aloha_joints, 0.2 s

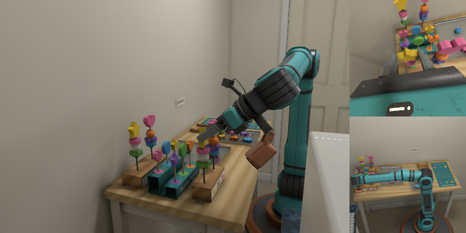R joints -71 2 96 -54 79 -89, 437 552 200, 79 -17 -60, -19 -98 2, 54. Camera 355 1215 413, 24 -94 -23, -97 -24 -4
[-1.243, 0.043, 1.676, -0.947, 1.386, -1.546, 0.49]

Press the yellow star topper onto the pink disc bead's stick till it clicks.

[-1.247, 0.036, 1.684, -0.957, 1.382, -1.530, 0.43]
